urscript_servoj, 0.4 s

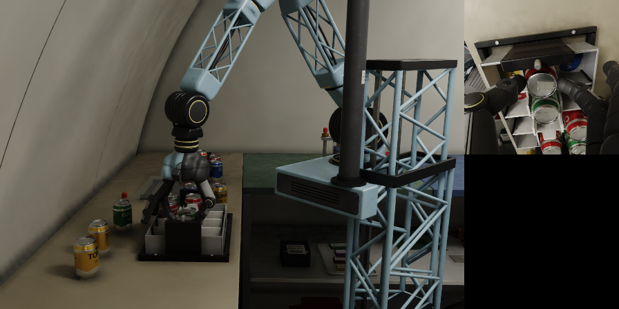R joints -62 25 18 120 -18 36 56, 194 536 945, 5 1 -100, 79 61 4, 43, tips 0 -35 176, 30 95 176, 0 32 178, -30 95 176. Torso joints 495. Base. Camera -754 1198 1362, 74 -64 -22, -65 -76 0
servoj([-1.0808, 0.4404, 0.3169, 2.1018, -0.3092, 0.6225, 0.9688])
rq_move(182)
set_thumb([0.000, -0.035, 0.176])
set_index([0.030, 0.095, 0.176])
set_middle([0.000, 0.032, 0.178])
set_ring([-0.030, 0.095, 0.176])
set_torso([0.495])
set_base([0.000, 0.000, 0.0000])

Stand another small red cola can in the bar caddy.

servoj([-1.0819, 0.4406, 0.3158, 2.1035, -0.3109, 0.6186, 0.9713])
rq_move(172)
set_thumb([0.000, -0.038, 0.176])
set_middle([0.000, 0.036, 0.178])
set_base([0.000, 0.000, -0.0001])
